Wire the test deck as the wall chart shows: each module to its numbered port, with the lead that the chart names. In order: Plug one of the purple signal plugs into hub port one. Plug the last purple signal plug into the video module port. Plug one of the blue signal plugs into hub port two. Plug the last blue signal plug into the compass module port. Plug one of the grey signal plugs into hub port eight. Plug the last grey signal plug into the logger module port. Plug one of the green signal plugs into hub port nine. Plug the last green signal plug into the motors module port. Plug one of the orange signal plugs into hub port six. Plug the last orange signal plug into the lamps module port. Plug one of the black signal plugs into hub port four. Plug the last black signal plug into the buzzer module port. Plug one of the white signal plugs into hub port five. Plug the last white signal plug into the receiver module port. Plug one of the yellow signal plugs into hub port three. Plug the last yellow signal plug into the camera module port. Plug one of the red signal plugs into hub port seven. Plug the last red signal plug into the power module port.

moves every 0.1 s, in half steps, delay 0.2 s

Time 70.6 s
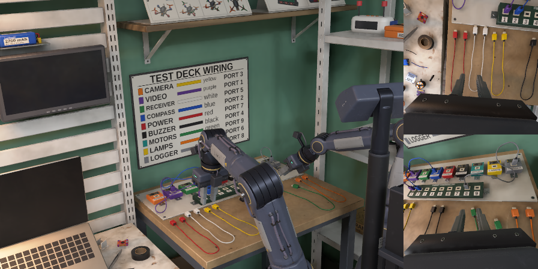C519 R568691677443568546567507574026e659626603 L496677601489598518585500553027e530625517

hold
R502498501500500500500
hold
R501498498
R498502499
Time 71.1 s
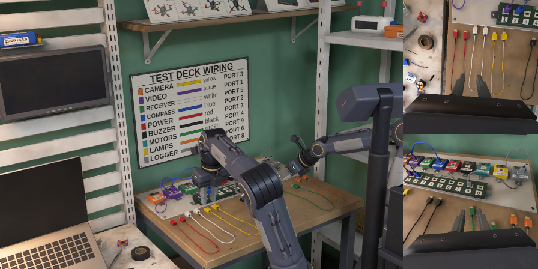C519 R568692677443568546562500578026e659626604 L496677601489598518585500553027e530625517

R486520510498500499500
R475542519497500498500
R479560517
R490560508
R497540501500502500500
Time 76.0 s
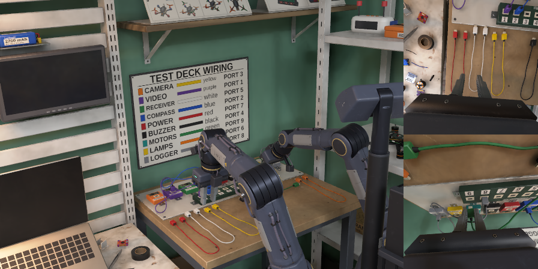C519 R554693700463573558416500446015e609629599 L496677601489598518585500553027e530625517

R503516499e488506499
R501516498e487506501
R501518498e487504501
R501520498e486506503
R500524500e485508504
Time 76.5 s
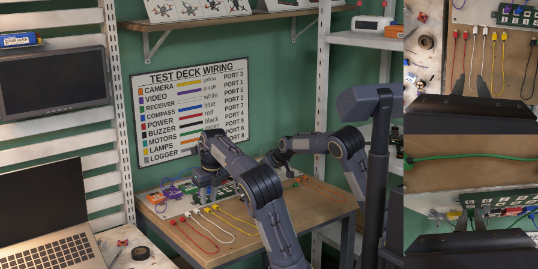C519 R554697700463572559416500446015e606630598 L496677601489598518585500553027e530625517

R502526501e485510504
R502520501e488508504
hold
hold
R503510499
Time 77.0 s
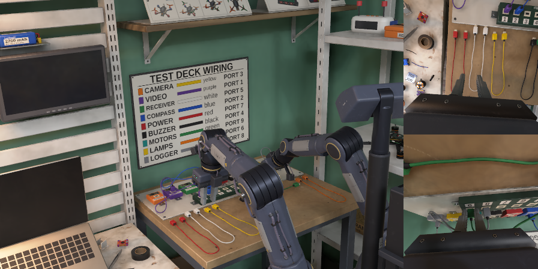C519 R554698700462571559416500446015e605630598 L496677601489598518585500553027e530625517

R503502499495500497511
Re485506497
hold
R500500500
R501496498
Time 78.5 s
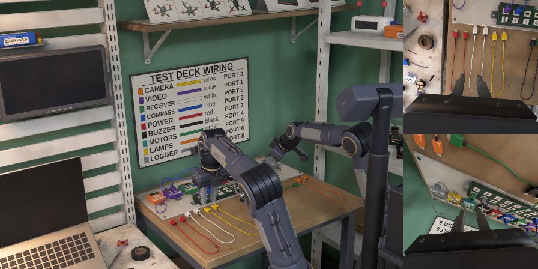C519 R559678693459572557458540419026e620624592 L496677601489598518585500553027e530625517

R563478470547416445500
R566488470548414443500
R569498469548416443500
R569504469549418446500
R569516469551416445500
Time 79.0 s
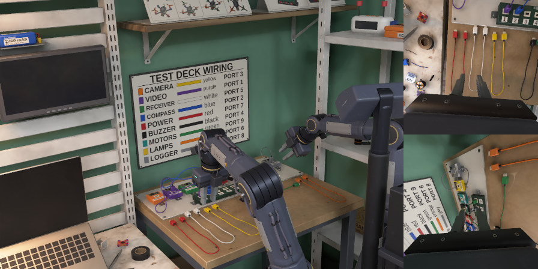C519 R575673686454570554545571446026e651623594 L496677601489598518585500553027e530625517

R561528474553416446500
R547548481556416446500
R529562486556416446500
R511562491556418449500e543536534
R505556496555420450500e539538543
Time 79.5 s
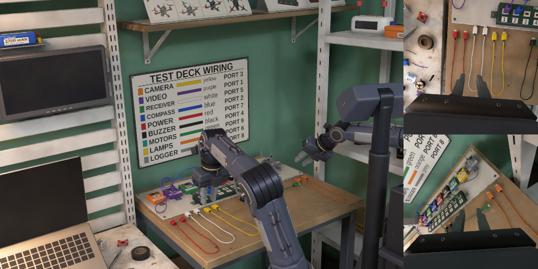C519 R588682681447569550585544528026e681634604 L496677601489598518585500553027e530625517

R501540498547436459500e531536540
R501524498533454472500e520526528
R503498499500500500500
R501500498
hold
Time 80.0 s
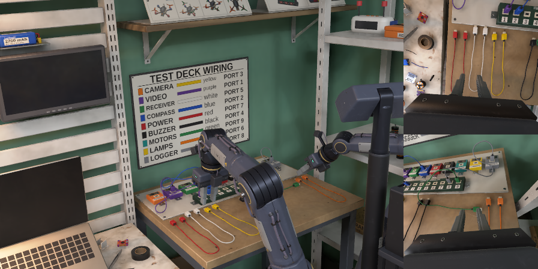C519 R589689681445568548574513566026e686640610 L496677601489598518585500553027e530625517

hold
hold
R498494499500518500500
R496490499501536498500
R489484498503556495500
R487482498503570495500
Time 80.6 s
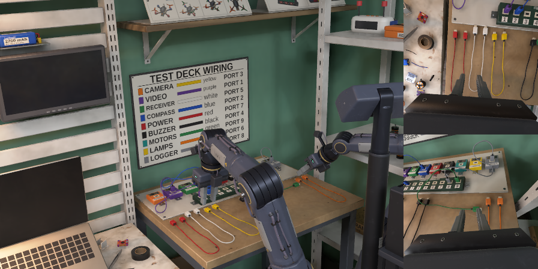C519 R588689681449569552579513561026e679634605 L496677601489598518585500553027e530625517

R483484500503584495500
R479488505503594495500e316456458
R477498509502600494500e286478464
R482512512500602493500e275510479
R489520512497602493500
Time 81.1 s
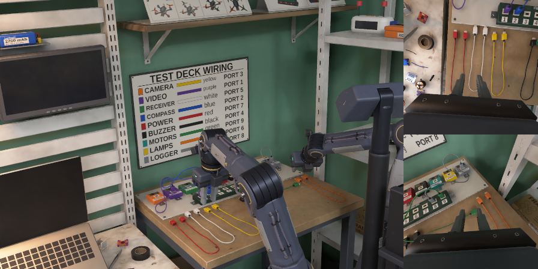C519 R584686682498569573600507496026e638621593 L496677601489598518585500553027e530625517

R492522512497600493500
R493520507496586495500
R495516504498564496500
R501508503498538499500
R502502501500516500500
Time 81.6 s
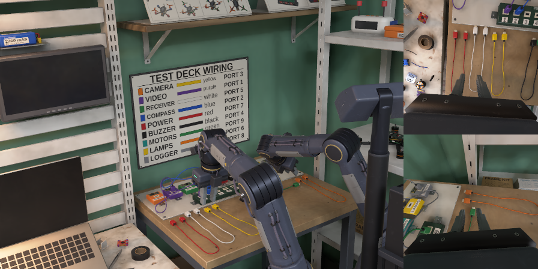C519 R581691684556569546563501423026e596636599 L496677601489598518585500553027e530625517

hold
hold
R503498499
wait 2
R504498501
hold
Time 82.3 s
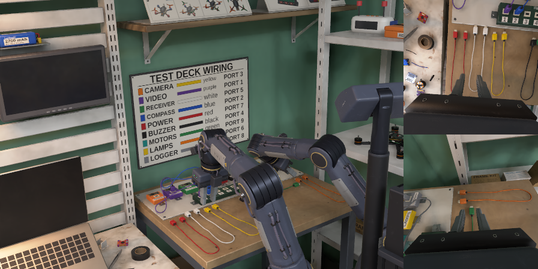C519 R581691685561568540554500416026e593638601 L496677601489598518585500553027e530625517

hold
hold
R516520508
R530544516499500502500
R529560515
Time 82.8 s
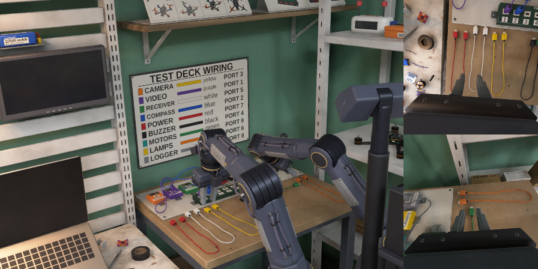C519 R582693685561568540554500416026e593638602 L496677601489598518585500553027e530625517

R515562506
R504540501
R503516499
hold
R501498498500498500474
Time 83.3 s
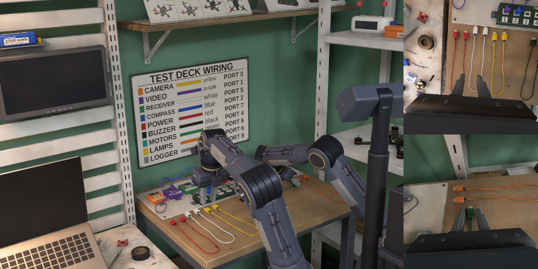C519 R585704688561569539554500416026e592639603 L496677601489598518585500553027e530625517

hold
hold
R503500499
hold
hold
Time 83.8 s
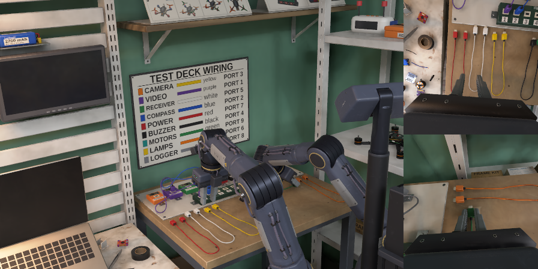C519 R585704688561569540555500416015e592639603 L496677601489598518585500553027e530625517

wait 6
R503488499
R503470499497500501500
R500438500496494499500
R500414500492484494500
R500396500480456484500
R502394501466430475500
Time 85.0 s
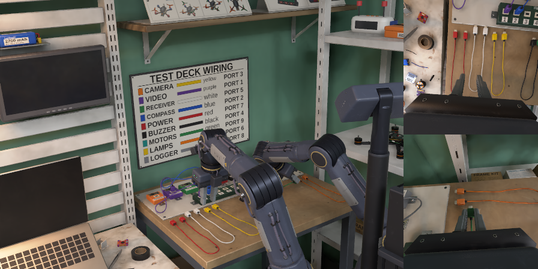C519 R585696688560569540557498418015e596636603 L496677601489598518585500553027e530625517

R499394502460414466500
R493394507459408460500
R481398514461406457500
R471402521463404455500
R454416532468404452500
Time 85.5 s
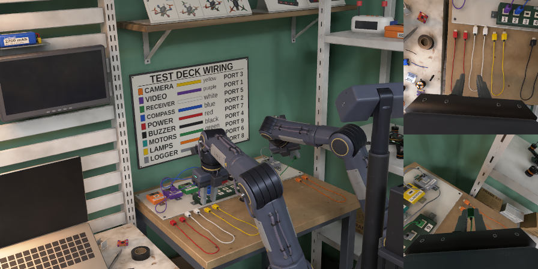C519 R584669689546570555588460476015e613628601 L496677601489598518585500553027e530625517

R440430542471402449500
R426446552475400447500
R421462556478402447500
R418476558483404447500
R418486558487404448500
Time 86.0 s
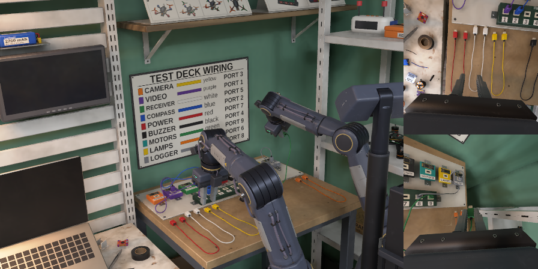C519 R569651699524571566548432555015e610632611 L496677601489598518585500553027e530625517

R430498550492418454500
R442506540497432462500
R447510536497436464500
R445528538498428460500
R444552540502414451500
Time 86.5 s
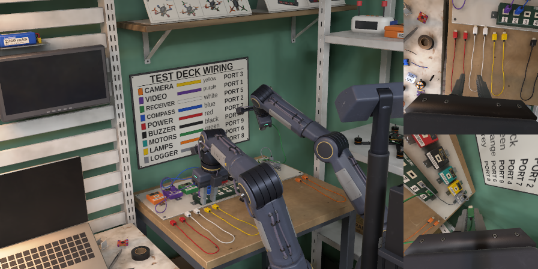C519 R551649711504572570471434570015e599645624 L496677601489598518585500553027e530625517

R458564530505416453500
R478564514505428460500
R492564504507434464500
R497572501509430462500
R500588500513416456500
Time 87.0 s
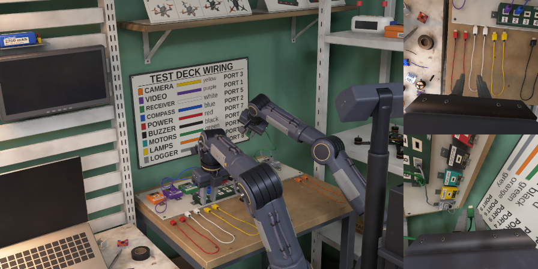C519 R541663719485572567414456528015e605643627 L496677601489598518585500553027e530625517

R498596506515410452500
R495586511519412455500
R491564513516430465500
R492540516511458481500
R494516513504484493500
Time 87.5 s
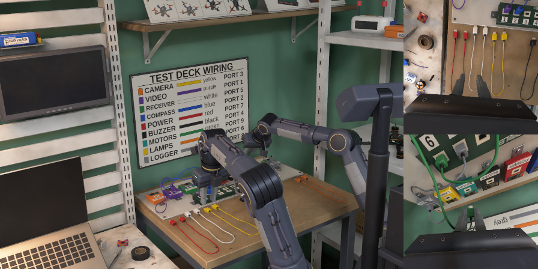C519 R539685721467573559410494458015e617643634 L496677601489598518585500553027e530625517

R498504506501496498500
R500500500
hold
hold
hold
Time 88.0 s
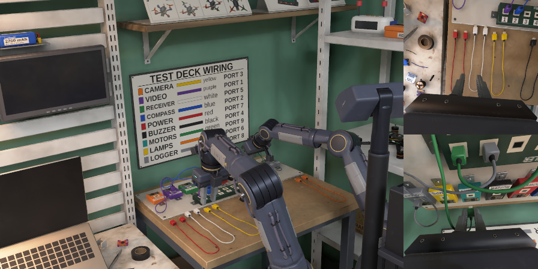C519 R538689723464573557415500447015e617645636 L496677601489598518585500553027e530625517

hold
R499496497
hold
R499496497
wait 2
R503512495
R504526493
R504532493
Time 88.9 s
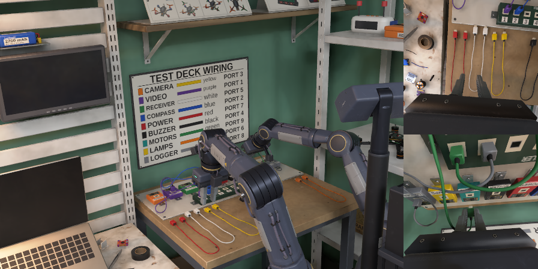C519 R537688723464573557415500447015e617644636 L496677601489598518585500553027e530625517

R502528497
R501522498
R501516498
R501516498
R501518498
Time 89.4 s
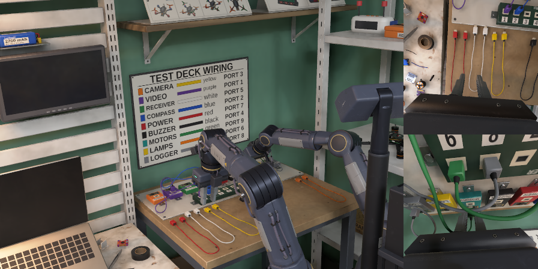C519 R538696722464573558415500447015e617644636 L496677601489598518585500553027e530625517

R501522498
R501526498
R500530500
R500528500
R501524498
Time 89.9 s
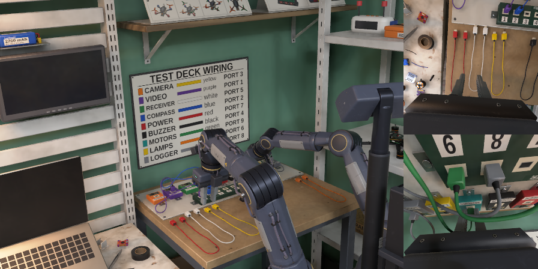C519 R538698722463572559415500447015e617644636 L496677601489598518585500553027e530625517

hold
hold
R501512498
R501504498495500497511
R501502498
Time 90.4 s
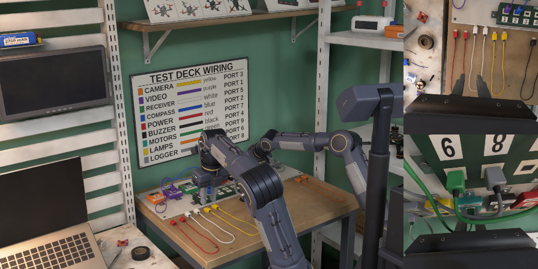C519 R538698722463572559415500447015e617644636 L496677601489598518585500553027e530625517

hold
hold
hold
hold
R504494498
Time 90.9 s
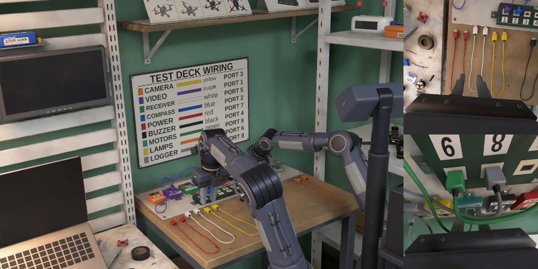C519 R538699722464574557415500447026e617645636 L496677601489598518585500553027e530626517

R506486492
R510474485
R514448476499502504500
R518422473496510509500
R517404475486530524500
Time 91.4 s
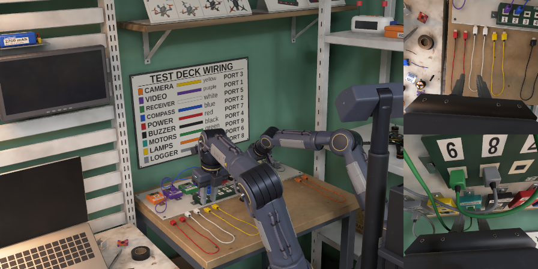C519 R539694719464573557415499447026e619642634 L496677601489598518585500553027e530625517

R521402480475550541500
R537410477468566555500
R562430472465572559500
R580452464464574560500
R590470459463574562500
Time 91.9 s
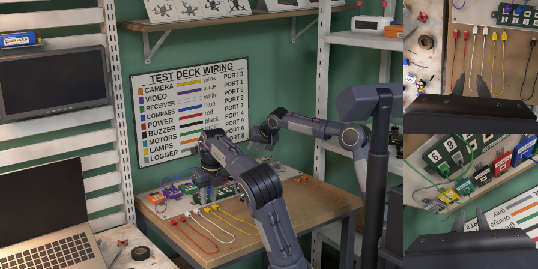C519 R548671713463572558409459493026e627634625 L496677601489598518585500553027e530625517

R597484457462576564500
R597494460463574562500
R597502460460574562500
R596506461460572562500
R593516462460572562500
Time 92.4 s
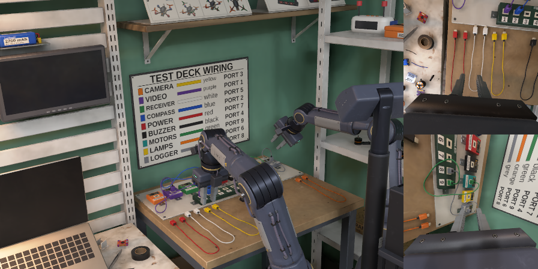C519 R572667703462570560461429559026e647626610 L496677601489598518585500553027e530625517

R591530462461574565500
R572556469461574565500
R550576476459572564500
R525584488459570564500
R512578493460570562500
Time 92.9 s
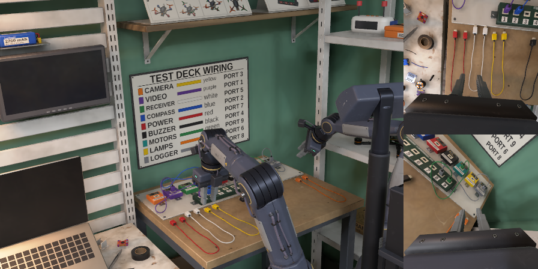C519 R591678695460569560543456579026e663626599 L496677601489598518585500553027e530625517

R504558498468558551500 L501498498
R499534497477540538500
R501514498487522523500
R501504498494508508500
hold
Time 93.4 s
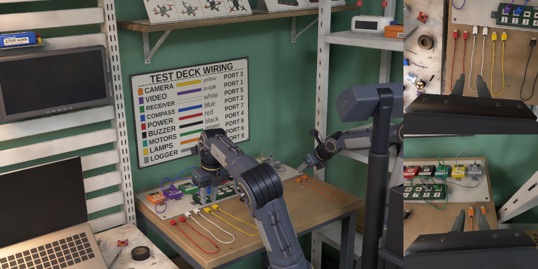C519 R593692695459568561583500556026e662626600 L496677601489598518585500553027e530625517

hold
R491520513
R482542527499498497500
R482562527499496497500
R489562512
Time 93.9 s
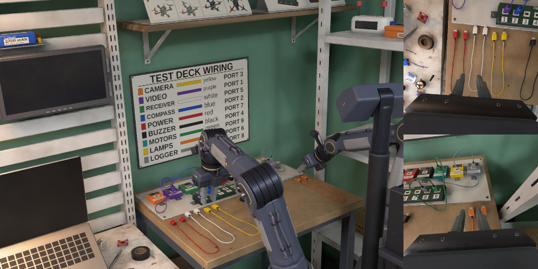C519 R591696697459569560583500556026e658626603 L496677601489598518585500553027e530625517

R499542502
R501514498500500500500
hold
R501498498500500500474
R501498498
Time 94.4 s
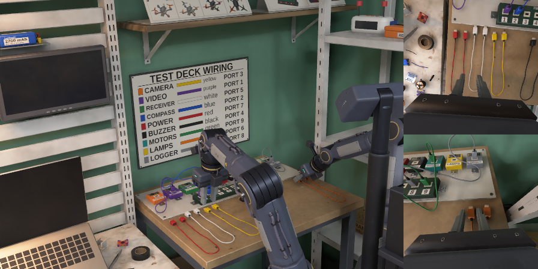C519 R590704699459569560582500557026e653626608 L496677601489598518585500553027e530625517

hold
hold
hold
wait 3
R501486498
R501472498501498498500
